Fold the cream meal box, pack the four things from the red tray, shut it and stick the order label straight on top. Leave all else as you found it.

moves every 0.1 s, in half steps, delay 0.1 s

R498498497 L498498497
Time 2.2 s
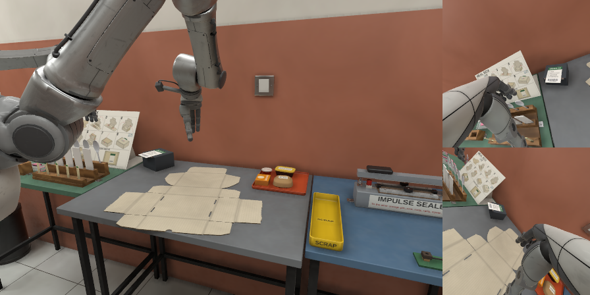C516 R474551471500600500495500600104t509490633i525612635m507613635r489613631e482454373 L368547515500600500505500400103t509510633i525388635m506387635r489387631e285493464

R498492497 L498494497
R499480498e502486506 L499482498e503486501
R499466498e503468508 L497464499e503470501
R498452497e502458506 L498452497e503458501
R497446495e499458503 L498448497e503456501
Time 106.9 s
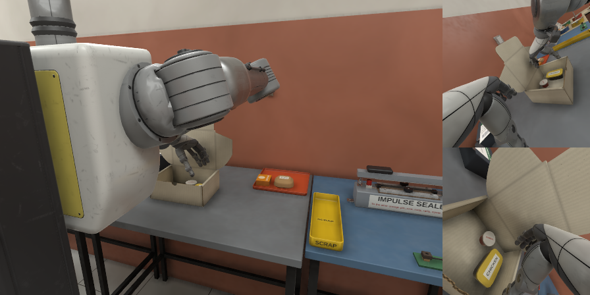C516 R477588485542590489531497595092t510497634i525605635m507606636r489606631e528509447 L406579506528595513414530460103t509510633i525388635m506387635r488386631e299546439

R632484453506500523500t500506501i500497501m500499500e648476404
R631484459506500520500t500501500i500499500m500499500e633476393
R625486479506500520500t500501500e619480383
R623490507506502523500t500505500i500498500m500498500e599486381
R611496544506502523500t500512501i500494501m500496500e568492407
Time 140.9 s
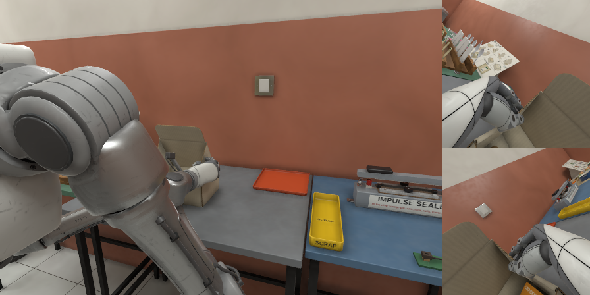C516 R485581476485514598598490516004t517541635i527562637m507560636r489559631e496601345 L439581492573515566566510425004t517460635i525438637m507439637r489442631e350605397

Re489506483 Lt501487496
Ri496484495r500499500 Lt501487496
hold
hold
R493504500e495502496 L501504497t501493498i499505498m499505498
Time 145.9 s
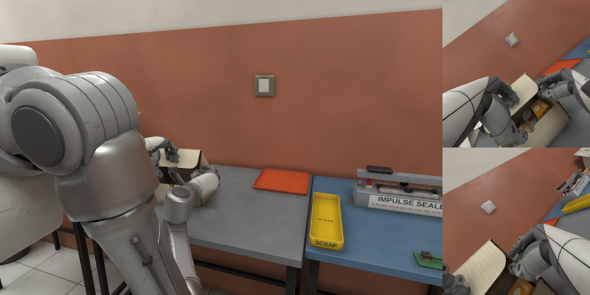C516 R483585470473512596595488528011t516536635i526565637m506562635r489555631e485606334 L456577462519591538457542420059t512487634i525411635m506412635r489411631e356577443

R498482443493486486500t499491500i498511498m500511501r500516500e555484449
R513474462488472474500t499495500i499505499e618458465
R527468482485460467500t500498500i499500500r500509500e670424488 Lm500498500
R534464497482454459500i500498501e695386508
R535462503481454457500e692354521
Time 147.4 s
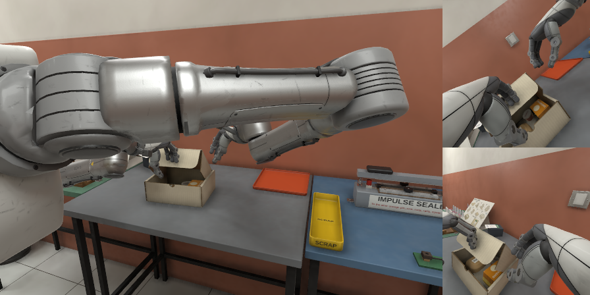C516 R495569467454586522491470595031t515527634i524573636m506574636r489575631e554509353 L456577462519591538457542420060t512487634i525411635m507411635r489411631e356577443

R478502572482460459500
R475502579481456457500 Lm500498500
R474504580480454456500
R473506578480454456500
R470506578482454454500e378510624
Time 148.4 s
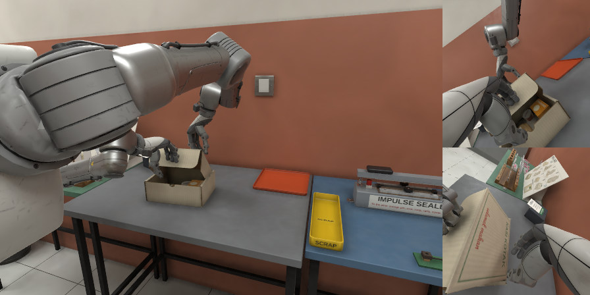C516 R478578503520596481427528563031t515527634i524574636m506574636r489575631e503495416 L455577462519591537457542420060t512487634i525411635m507411635r489411631e356577443

R461522507e471528514
R487506499e491514504
hold
hold
Lm500499500
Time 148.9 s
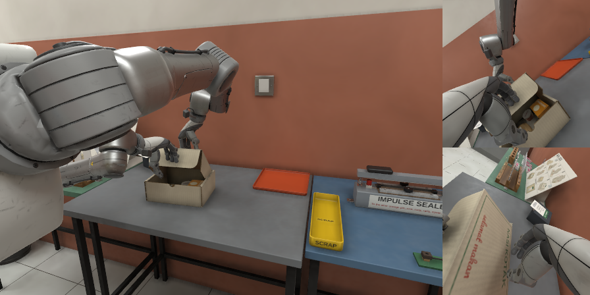C516 R471582505521596482427528563031t515527634i524573636m506574636r489575631e496500420 L455577462519591537457542420060t512487634i525411635m506411636r489411631e356576442

hold
R499498496
Lm500500501
hold
Lm501500501
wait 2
R500502493 L499502496500498500500m500499500
R497508488 L499508488500492500500
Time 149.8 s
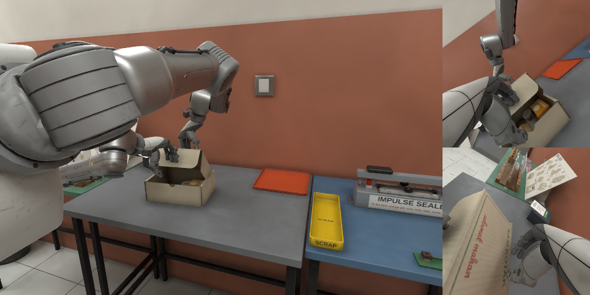C516 R471582505521596482427527563031t515527634i524573636m506574636r489575631e496499420 L455577462519591538458542420059t512487634i525411635m507411636r489411631e356576443

R496512483 L499510484499490498500
R496512483 L499510484499490498500e514508493
R497508488 L501518490502492499500e506506494
R496506491 L501528497506496498500
R496506491i501500500 L499532503509500496500
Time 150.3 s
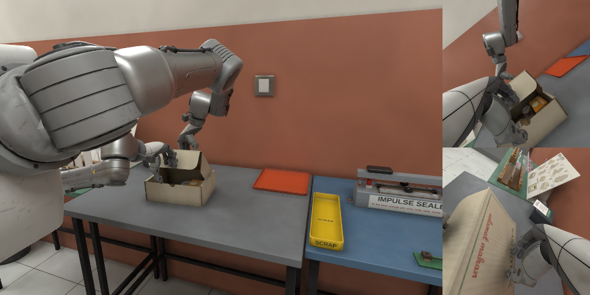C516 R471585502521596482427527563030t515527634i524573636m506574636r489575631e498498419 L455581459517590540465544417059t512487634i525411635m507412635r489411631e359579440

L500532507511500495500
R497504492 L501530509513500494500
R497504492 L501526509513500494500m499498500
Ri502501500 L501518504508500497500
hold
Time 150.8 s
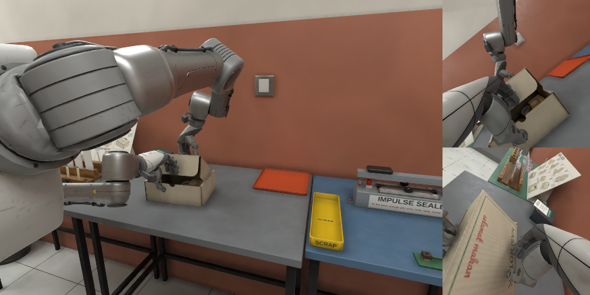C516 R471586501520596482428527563030t515527634i524573635m506574636r489575631e499498419 L456589462521584550467554423059t512487634i525411635m507412635r489411631e354582437

L500502500m500498500
hold
Lm500497500
R497502492 Lm500497501
R493488476 L499506498503500498500e496498505
R487470456 L499516498505500497500
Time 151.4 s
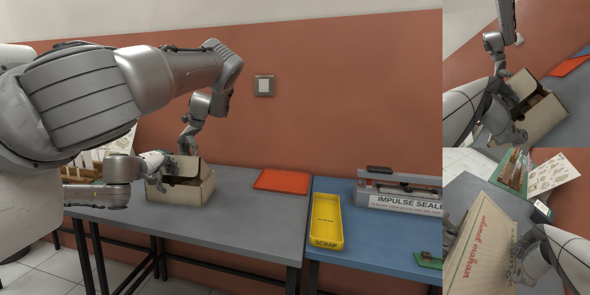C516 R471586501520596482428527564031t515527634i525573635m506574636r489575631e499498418 L456590462521584550467554423059t512487634i525411635m506412635r489411631e354583437

R485460445 L499516498505500497500
R485464445 L499514498503500498500
R487484451 L500520500506500498500
R490508459 L500528500508500497500
R491524465498498501500i500499500 L498520494505500497500
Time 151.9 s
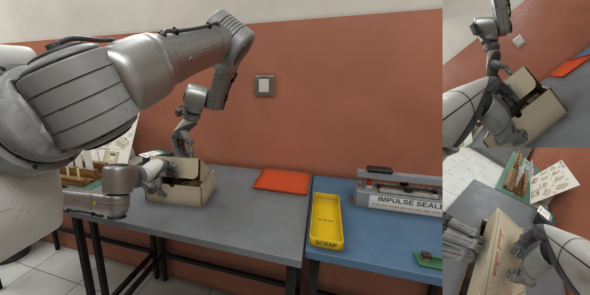C516 R467578489521596483428527564031t515527634i525574635m506574636r489575631e505483412 L456594462523580555469559426059t512487634i525411635m506412635r489411631e352584436

R493532471 L496508491
R495524482 L497498492
R498514489 L499496496m500494500
Lm500492501
Lm500491501
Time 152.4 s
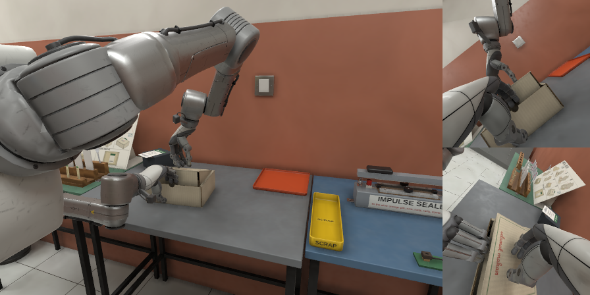C516 R466583484520597483427526563030t515527634i525573635m506574636r489575631e507483411 L455597460524579557469562427057t512487634i525411635m506415635r489411631e351586434

R499506496500500500500 Lm500490501
Le499516481
Ri501501501 Lm500489500e498542446
Le501554422
Lm500488500e505554413
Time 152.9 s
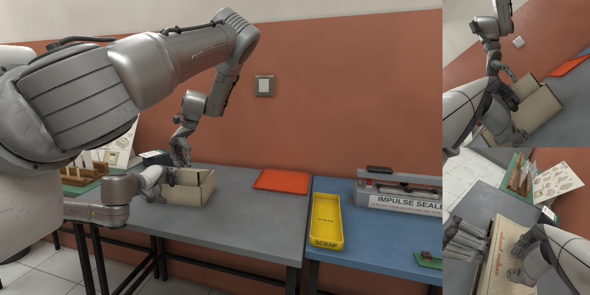C516 R466583484519597484427525564030t515527634i525573635m506574636r489575631e507483411 L456597460524579557469561427058t512487634i525411635m506415635r489411631e351590428

Le511550408
Lm501491501e517546407
R499514488501498502500i501502501 L484486487t501496500i500504500m500501501r500504500
R499524477507498510500 L459466460t501493500i500507500m500506500r500507500
R497528473511500512500i501502500 L431458462502504499500t502490500i500510500m500512500r500510500
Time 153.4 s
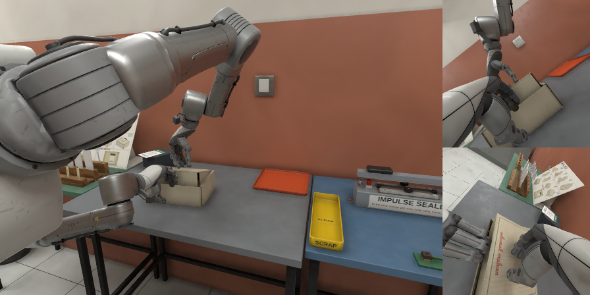C516 R466584483519597484427525564030t515527634i525573636m506574636r489575631e508484411 L454596459524579557469561427058t513486634i525412635m507411636r489411631e352603405

R497528473511500512500 L405460487505510497500t502490500i500510500m500511499r500510500e405500487
R496530479509500511500 L387464515507514496500t500496500i500502500m500500499r500506500e370484503
R496534483508500509500 L381468534508516494500t500502500i500499500m500501500r500501500e348462517
R497526488506500506500 L380470544508516494500t500500501i500502500m500502500r500502500e339442521
R499512496502500503500i500500499 L382472550508516494500t501497500i500504500e339426514
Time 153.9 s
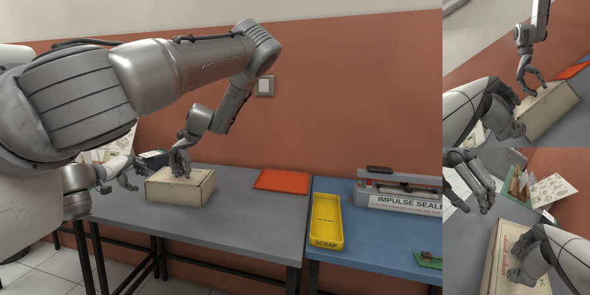C516 R465592477508599493425511565031t515527634i525574636m506574636r489575631e519491405 L429586458532576557464565433039t514477634i525421635m507421635r489423631e324600404

Rm501500500 L392476562508516494500t500495499i500502500m500499500e354418508
L410484581508516494500t501489498i500505499m500502500e386418509
Ri500500501 L435494601507512496500t500499500i500500501m500500501e430436518
L461504615505510497500t500497500i500502500m500502500e476462528
L477508621505508497500t499504501i500499500e504482536
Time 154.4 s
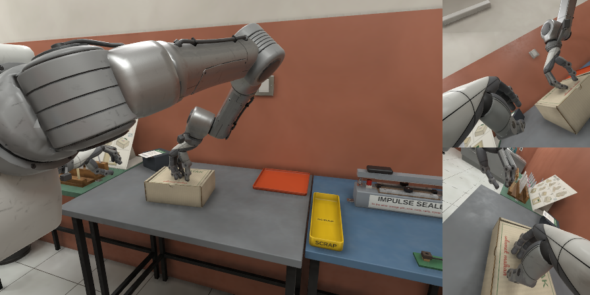C516 R464593477507600495425508566030t515527634i525574635m507573635r489575631e520493405 L403581478544570556458571444027t515469633i525427635m507425635r489425631e289579407

Rm500502501 L484510624506506498500
L485510623504506499500i500499500
L485510623503506498500
Ri499501501 L486510624503506498500
L488512623503506498500
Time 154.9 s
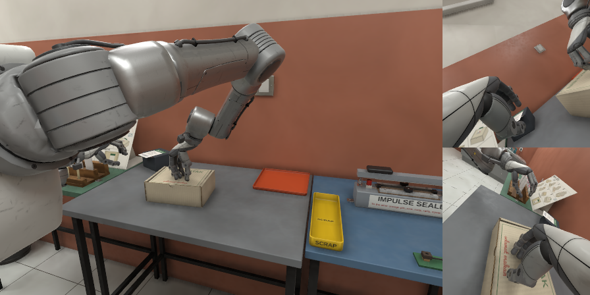C516 R464593477506600495425508565030t515527634i525573635m507573635r489575631e520493405 L397584512549567555455574450031t515473634i525426635m507425635r489425631e294576418

Ri499501500 L490516619503506498500
Rm500502500 L497522615503506498500
L513536595
L532552566503500501500
L533544536
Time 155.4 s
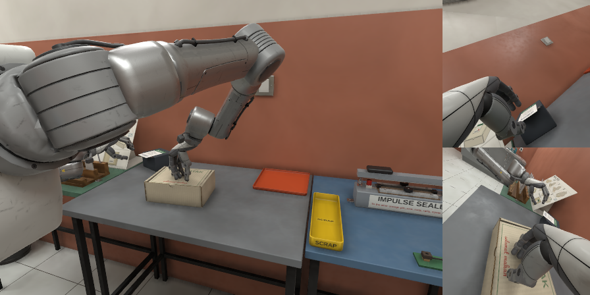C516 R464593477506600495425508565030t515527634i524573635m507573635r489575631e520493405 L395590544555565553454576454031t515473634i525426635m507425635r489425631e313578432

Ri501502501 L522522512
hold
hold
Ri500502500
Rm499501501
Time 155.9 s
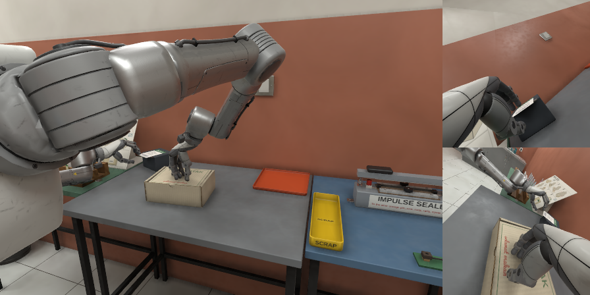C516 R464593477506600495425508565031t515527634i525573636m507575635r489575631e520493404 L399596549554564554454577455031t515473634i525426635m507425635r489425631e323580434

hold
Rm500500501 L505496497
Rm500500501
hold
Ri501501500
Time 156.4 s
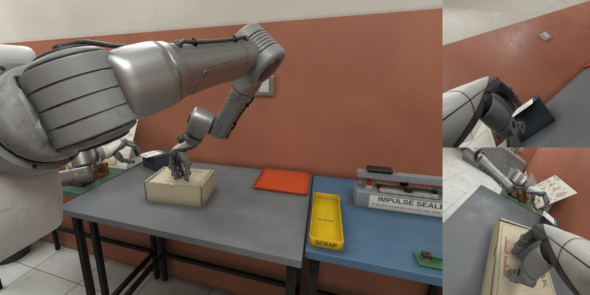C516 R464593477506600495425508565031t515527634i525574635m506574635r489575631e520493404 L399596549554564554454576455031t515473634i525426635m507425635r489425631e323580434

hold
R506500498t500499500i501503501m500502501r500502500 L504498499500498500500t500498500i500501500m500501500r500502500
R519476499t499496500i500507501m500506501r500505500 L517498503500490500500t501495500i500504500m500505500r500505500
R538452499498500501500i500505500m500506501 L529498507500482500500r500504500
R569456492497498502500i499502500m500503500 L529496512500486500500t500498500i499500500m500499500
R597478484494498502500i499499499m500500499 L527496518t500494499i500502500m500501500
R609492480492498503500m500499499 L526498521t500501500i500499500m500500501
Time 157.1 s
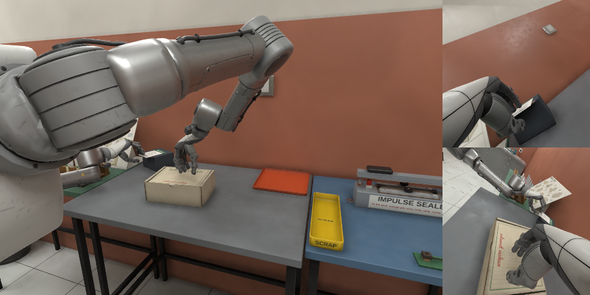C516 R473586477506600493424509565040t514524634i525580636m506580636r489579631e525490400 L404596552549564558459576450023t515469634i525429635m507429635r489429631e329583434

R612494481493498504500 L523498521t500496499i500502500m500502500
R611494479493498504500 L514498510t500502500i500501500
R600492481495498503500 L504496502
R560494486496500501500
R518496495
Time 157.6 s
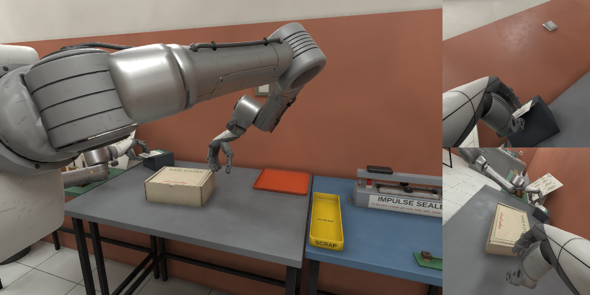C516 R502584472502599488422510562039t514523634i524579635m506579635r489579631e537496388 L409596556549565559459576450021t516467634i525430635m507430635r489429631e336581437

R500500500499500498500
hold
hold
R498498497
L498496497
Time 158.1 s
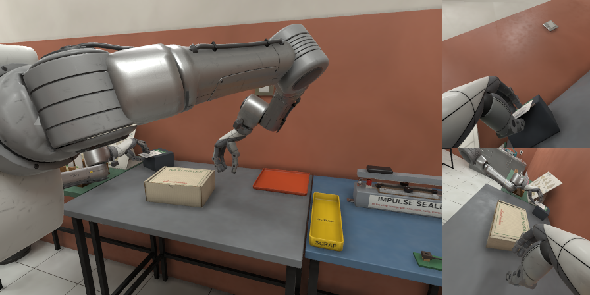C516 R505584472503599486423510562039t514523634i524579635m506579635r489579631e537496387 L409596556549565559459576450022t516468634i525430635m507430635r489429631e336581437

L495496496
hold
hold
hold
Lt500498500i500503500m500503500r500504500
Lt501497500i500504500m500505500r500505500
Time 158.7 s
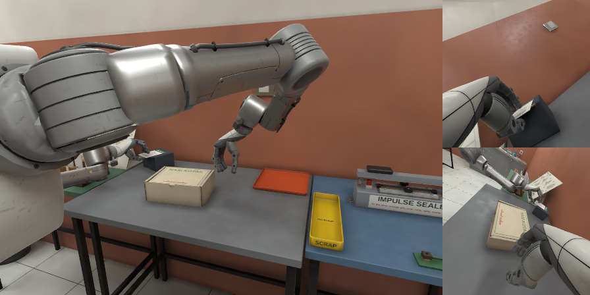C516 R505584471503599486423511562039t514523634i524579635m506579635r489579631e537496387 L408596556549565559459576450021t516468634i525430635m507430635r489430631e335581437

Li500504500m500505500r500505500
Lt500497500i500504500m500505500r500505500
Lt500497500i500504500m500505500r500505500
Li500504500m500505500r500505500
Lt500497500i500505500m500505500r500505500
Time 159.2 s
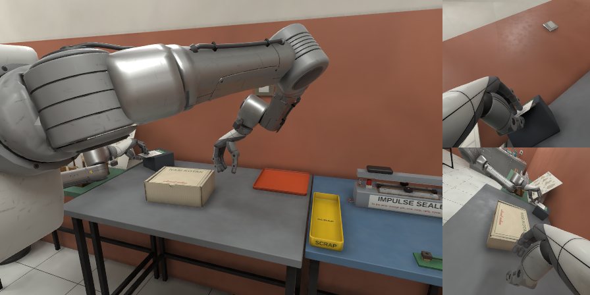C516 R505584471503599487423511562039t514523634i524579635m506579635r489579631e537496387 L408596556549565559459576450009t516463634i525437635m507438635r489438631e335581437

Lt500497500i500505500m500505500r500505500
Lt501496501i500505500m500501500r500504500
Li500505500m500500499
Lt500497499i500502499m500503498r500503500
Lt501491497i499504498m500504499r500504500
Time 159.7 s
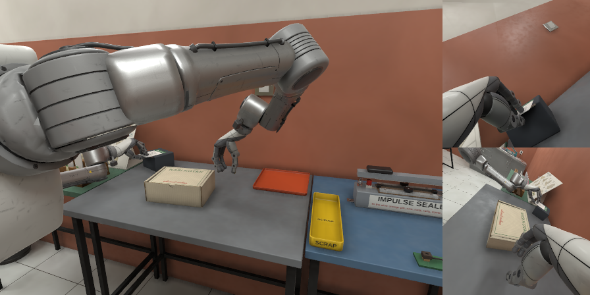C516 R505584471503599487423511562039t514523634i524579635m506579635r489579631e537496387 L408596556549564559459576450005t516463636i525442636m507441635r489444632e335581437

Lt501486495i498507497m500505499
Lt501491497i499504498m500503499r500502499
L499490498500500500500t501493498i500502499r500503498
L499466498t500494498m499503499r500504498
L492440491t500494498i499504499m499504499r500503499
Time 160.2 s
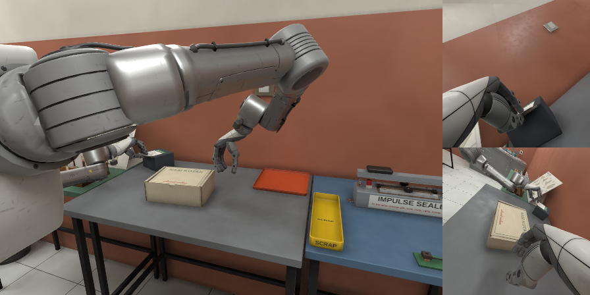C516 R505584472503599486423511562039t514523634i524579635m506579635r489579631e537496387 L408594556549564559459577451000t517459634i525444635m507443635r489446632e335581437

L480420477t500494498i499504499r500502499
L469412468t500494498i499505498m500503499
L465410466t500492498i499506498
L474432472t500491497m500503498
L488470486t500490496i499506497m500504498
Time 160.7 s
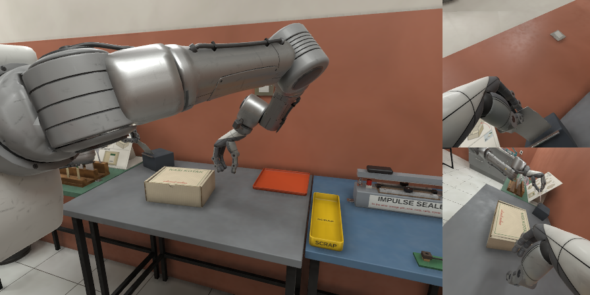C516 R505584471503599487423511562039t514523634i524579635m506579635r489579631e537496387 L401573550548564559459577451000t517458633i525445635m506445635r489448630e315570440

Lt500489496i498507497
L502498499t499490496
Lt499490497
Rt500502500i501504501m500501500 Lt499490497
Rt503520499i502522500m500514503r500505501 Lt499490497
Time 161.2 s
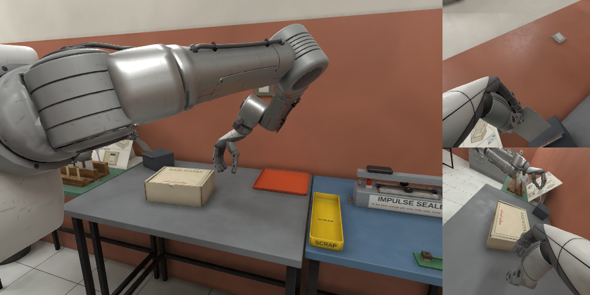C516 R505584472503599486423511562040t514523634i524579635m506579635r489579631e537496387 L401571549549564559459577451000t517458633i524445635m506445635r489448630e311567440

Rt509551489i503548491m500543501r499522502 Lt499490496
Rt514569474i503562476m499562491r496545496 Lt499490496
Rt513560468i502547474m498563477r494559482 Lt498490496
Rt509537473i501526480m498537480r494546479 Lt498490497
Rt503513488i500511489 Lt498490497
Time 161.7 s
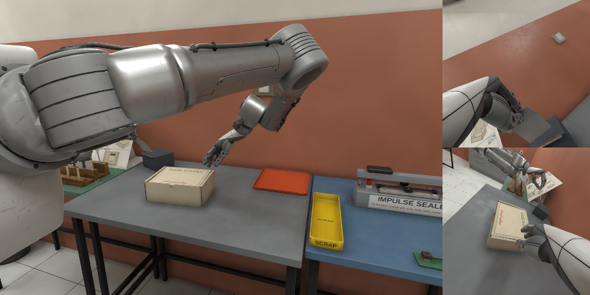C516 R505584472503599486423511562037t528596609i528647613m505652623r484636622e537496387 L401571549549564559459577451000t517458633i524445635m506445635r489448630e311567440

Rt501504496m500510490r498511491 Lt498490497
Rr499508492 Lt498490496
L518496473502494499500t498490496
L551492432504484499500t497490496e511526483
L575488400506478498500t497490497
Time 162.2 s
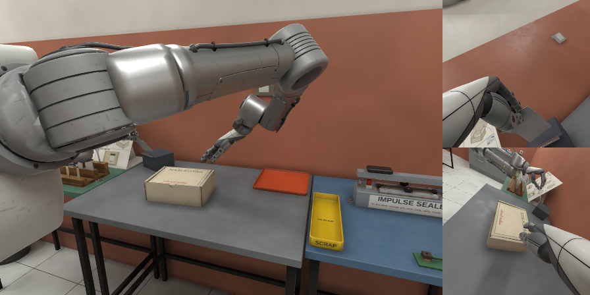C516 R505584472503599486423511562039t530605601i528654605m505666610r481656606e537496387 L404571545547564561461577450000t517458633i524445635m506445635r489448630e311568440

L581486391505476497500t497490497
L582490393505474497500t497490497
L583492394506474498500t497490496e583560476
L583490394506474498500t497490496m500504498e596556475
L582488393506476498500t496490496e609554469
